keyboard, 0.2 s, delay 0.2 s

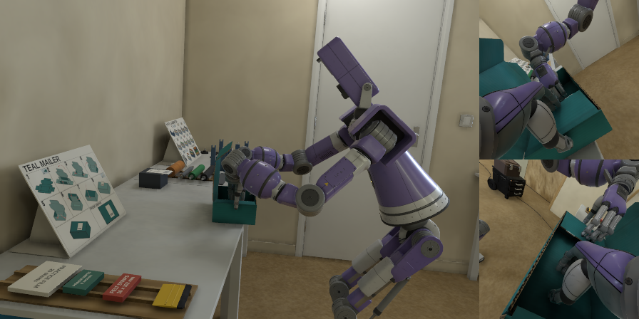R 35 515 1675, -1 100 5, -9 5 -99, 40, tips 15 19 124, 21 74 125, 5 74 125, -13 75 122. L 16 453 1523, 0 99 13, -2 13 -99, 65, tips 15 -7 124, 21 -88 125, 4 -87 125, -13 -87 122. Base. Camera 1314, 1 19 98, 100 -6 0

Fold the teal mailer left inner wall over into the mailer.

R> z4 middle -1 0 0 L> x4 thumb 0 -3 0 index 0 4 0 middle 0 2 0 ring 0 3 0
